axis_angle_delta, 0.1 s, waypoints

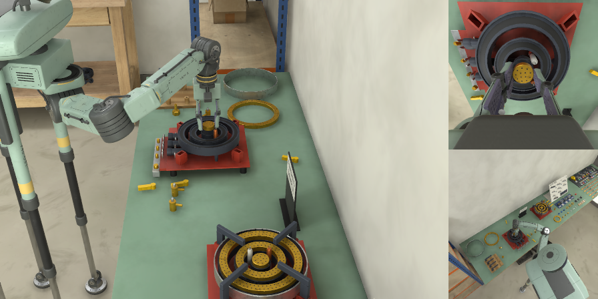R 673 62 126, 0 0 -100, 97 25 0, 38. Base. Camera 1028 -1371 1005, -17 81 -56, 98 20 -1

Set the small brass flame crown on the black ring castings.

position: 0.0 0.0 -0.1; rotation: 0.12 0.80 -0.59 0.6; gripper: 0.1
base: 0.0 0.0 0.0
